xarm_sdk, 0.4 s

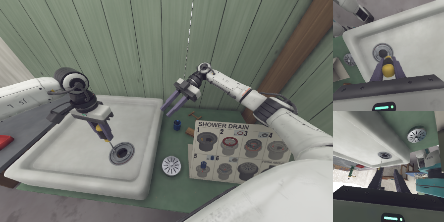R 499 -194 271, -14 83 -55, -98 -19 -3, 40. L 510 84 222, 1 0 -100, 62 78 1, 29. Base. Head -25 42. Camera 145 -35 622, 68 -31 -67, -42 -91 0
right.set_servo_cartesian([499.1, -194.4, 270.8, -177.1, 56.8, -76.8])
right.set_gripper_position(265)
left.set_servo_cartesian([509.6, 84.1, 222.3, 179.5, 0.2, 141.3])
left.set_gripper_position(192)
base.move(0.0, 0.0, 0.0)
head.move(-24.6, 42.0)

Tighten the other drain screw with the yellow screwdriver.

right.set_servo_cartesian([499.3, -194.4, 270.9, -177.2, 56.9, -76.9])
left.set_servo_cartesian([509.8, 84.4, 228.5, 179.7, 0.3, 160.3])
left.set_gripper_position(0)
head.move(-24.4, 42.0)
